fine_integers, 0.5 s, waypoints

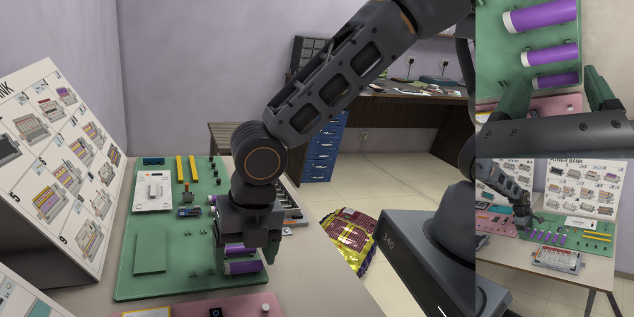R 486 23 838, 0 -1 -100, -99 -15 1, 74. Base. Camera 555 385 1192, -10 -89 -44, -99 7 9
48581,2295,83766,23816,-20382,-6,7415,0,0,0

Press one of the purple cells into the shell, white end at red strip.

48626,2281,83186,23823,-20382,1,7415,11,-1,1
